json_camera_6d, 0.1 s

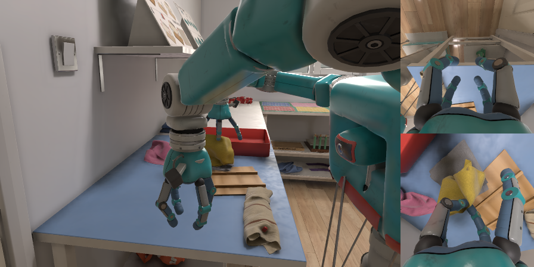R 64 13 981, -1 93 37, -1 37 -93, 0, tips 0 -6 121, 76 0 122, 0 7 120, -75 0 122. L -22 145 495, -1 97 24, -82 13 -55, 44, tips 0 29 123, 29 0 123, 0 -29 123, -28 0 123. Base. Camera 371, 0 -97 -24
{"right": {"position": [0.064, 0.013, 0.981], "rotation": [1.000, 0.014, -0.007, -0.012, 0.372, -0.928], "gripper": 0.000, "thumb": [0.000, -0.006, 0.121], "index": [0.076, 0.000, 0.122], "middle": [0.000, 0.007, 0.120], "ring": [-0.075, 0.000, 0.122]}, "left": {"position": [-0.022, 0.145, 0.495], "rotation": [0.571, 0.200, -0.796, -0.821, 0.133, -0.555], "gripper": 0.044, "thumb": [0.000, 0.029, 0.123], "index": [0.029, 0.000, 0.123], "middle": [0.000, -0.029, 0.123], "ring": [-0.028, 0.000, 0.123]}, "base": [0.000, 0.000, 0.000]}

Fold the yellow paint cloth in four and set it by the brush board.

{"right": {"position": [0.064, 0.023, 0.973], "rotation": [1.000, 0.008, 0.010, 0.006, 0.389, -0.921], "gripper": 0.000, "thumb": [0.000, 0.009, 0.109], "index": [0.075, 0.000, 0.122], "middle": [0.000, -0.016, 0.102], "ring": [-0.075, 0.000, 0.122]}, "left": {"position": [-0.022, 0.145, 0.495], "rotation": [0.571, 0.200, -0.796, -0.821, 0.133, -0.555], "gripper": 0.044, "thumb": [0.000, 0.028, 0.123], "index": [0.029, 0.000, 0.124], "middle": [0.000, -0.029, 0.123], "ring": [-0.029, 0.000, 0.123]}, "base": [0.000, 0.000, 0.000]}
